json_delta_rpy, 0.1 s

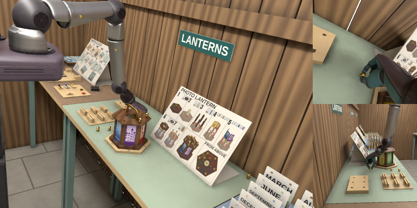R 581 135 29, 6 -1 -100, 96 -27 6, 1, tips 15 34 124, 16 57 125, 7 44 68, -9 40 60, -20 37 56. Base. Camera -32 -948 646, 51 78 -37, 86 -48 16

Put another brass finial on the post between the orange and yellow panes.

{"arm": {"position": {"x": 0.1, "y": -0.3, "z": 14.3}, "grip": 0.00}}
